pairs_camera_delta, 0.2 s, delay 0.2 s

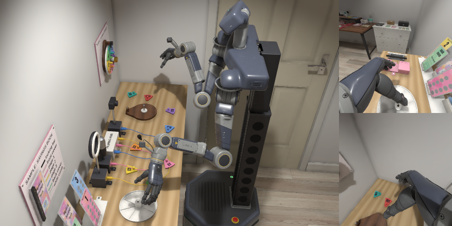R -45 -313 2092, -65 60 47, -1 -62 79, 96, tips 15 -12 123, 21 106 124, 4 106 125, -13 107 122, -28 104 102. L -125 335 1485, -60 74 29, -35 -58 74, 96, tips 15 12 123, 21 -106 124, 4 -106 125, -13 -107 122, -28 -104 102. Base. Camera 2148, 1 -79 -62

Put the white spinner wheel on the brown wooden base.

R: position x=-1 y=+0 z=+0 | L: position x=-1 y=+1 z=+0 rotation rx=+0.1 ry=+0.0 rz=+0.0 | base forward=+19 left=-50 turn_left=+0.3
